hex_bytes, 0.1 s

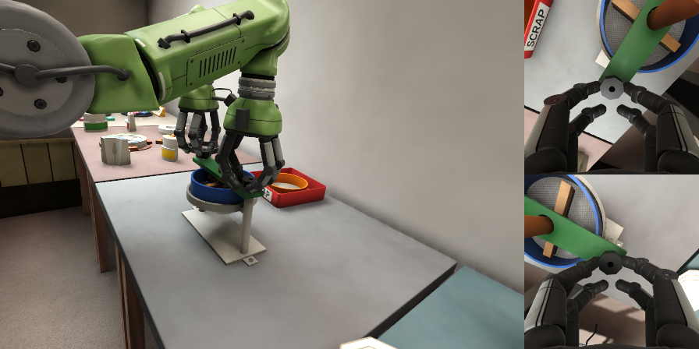R -6 189 465, 0 100 0, 92 0 -39, 26, tips 18 -22 146, 18 20 146, -18 13 143, -18 -13 143. L -133 187 645, 0 100 0, -38 0 -92, 27, tips 18 22 146, 18 -22 146, -18 -15 145, -18 16 145. Base. Camera 355, 4 34 94, 99 -11 0

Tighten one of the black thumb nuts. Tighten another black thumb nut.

8047F38018118008FBE9A8008217F88007E78038007EA80A80081880A7FE7E37F97FE7FF8E8E87800800800800800800800800800800800800800800800
